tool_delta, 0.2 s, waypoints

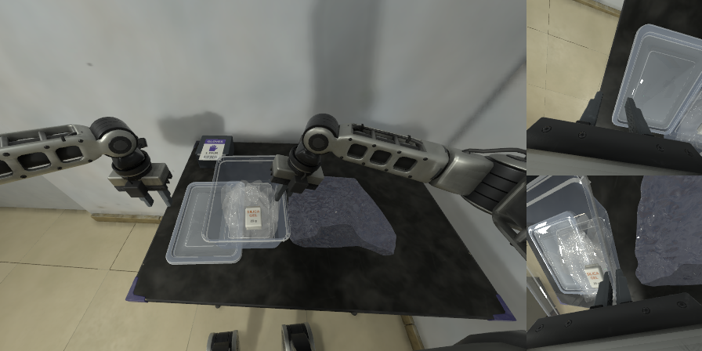R 47 415 300, -29 96 0, 96 29 2, 7. L -279 427 292, 0 100 0, 100 0 3, 40. Base. Head -5 48. Camera 525, 0 74 67, 100 0 0

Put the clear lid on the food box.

R500513495500500500493 L500521528500501501500 B500500500
